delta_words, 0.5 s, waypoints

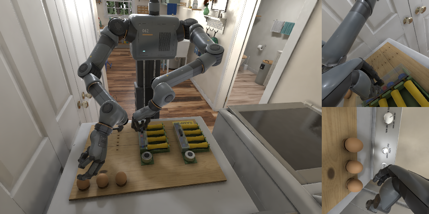R -252 506 358, -72 63 -29, 44 10 -89, 53, tips 17 12 124, 27 82 125, 6 81 125, -13 40 67. L -71 530 607, 0 100 -3, 98 1 19, 9, tips 16 -32 123, 25 -61 125, 6 -55 121, -14 -43 56. Base. Camera 1546, 3 55 83, 100 -5 0

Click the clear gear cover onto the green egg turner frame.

R down 3 near 6 tipaway 1 open 1t500500500i500500500m500501500r500500500 L left 1 up 5 tipaway 1 tipright 1 close 9t505468486i498520492m500507497r500500500 B500500499
